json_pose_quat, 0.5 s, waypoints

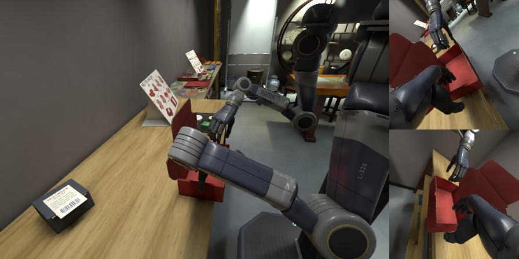R 375 -58 911, 12 15 -98, 46 87 19, 64, tips 15 7 124, 21 86 126, 4 87 126, -13 87 121, -28 89 109. L 413 188 908, 1 -3 -100, -7 100 -3, 63, tips 15 -8 124, 21 -86 126, 4 -86 126, -13 -86 122, -27 -89 109. Base. Camera 334 584 1317, 21 -84 -49, -97 -22 -4
{"right": {"position": [0.375, -0.058, 0.911], "rotation": [0.038, 0.242, 0.965, 0.090], "gripper": 0.064, "thumb": [0.015, 0.007, 0.124], "index": [0.021, 0.086, 0.126], "middle": [0.004, 0.087, 0.126], "ring": [-0.013, 0.087, 0.121], "little": [-0.028, 0.089, 0.109]}, "left": {"position": [0.413, 0.188, 0.908], "rotation": [0.007, -0.035, 0.999, -0.014], "gripper": 0.063, "thumb": [0.015, -0.008, 0.124], "index": [0.021, -0.086, 0.126], "middle": [0.004, -0.086, 0.126], "ring": [-0.013, -0.086, 0.122], "little": [-0.027, -0.089, 0.109]}, "base": [0.000, 0.000, 0.000]}

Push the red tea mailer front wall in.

{"right": {"position": [0.356, -0.022, 0.886], "rotation": [0.095, 0.466, 0.863, 0.170], "ring": [-0.013, 0.086, 0.121]}, "left": {"position": [0.374, 0.165, 0.906], "rotation": [0.046, -0.272, 0.955, -0.108], "gripper": 0.064, "thumb": [0.015, -0.007, 0.124], "ring": [-0.013, -0.087, 0.122]}}
